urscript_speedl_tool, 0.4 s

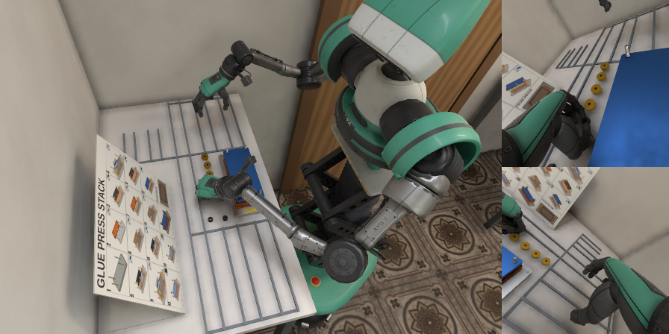R -78 829 900, 1 100 0, -94 1 -34, 73, tips 15 3 124, 24 91 126, 7 91 125, -10 40 66, -22 39 59. L -61 953 630, 4 99 12, 86 3 -51, 3, tips 18 -34 106, 18 -59 108, 6 -43 67, -9 -40 59, -21 -39 54. Base. Camera 948, 5 78 62, 100 -6 0

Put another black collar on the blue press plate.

speedl(in_tool([0.000, 0.000, 0.000, 0.00, 0.00, 0.00]), a=5) # right
rq_move(60) # right
set_thumb([0.000, 0.000, 0.000]) # right
set_index([0.000, 0.000, 0.000]) # right
set_middle([0.000, 0.000, 0.000]) # right
set_ring([0.000, 0.000, 0.000]) # right
set_little([0.000, 0.000, 0.000]) # right
speedl(in_tool([0.014, -0.001, -0.109, 0.00, 0.00, 0.00]), a=5) # left
rq_move(255) # left
set_thumb([0.000, 0.000, 0.000]) # left
set_index([0.000, 0.000, 0.000]) # left
set_middle([0.000, 0.000, -0.006]) # left
set_ring([-0.001, -0.001, -0.004]) # left
set_little([-0.001, -0.003, -0.006]) # left
set_base([0.000, 0.000, 0.000])
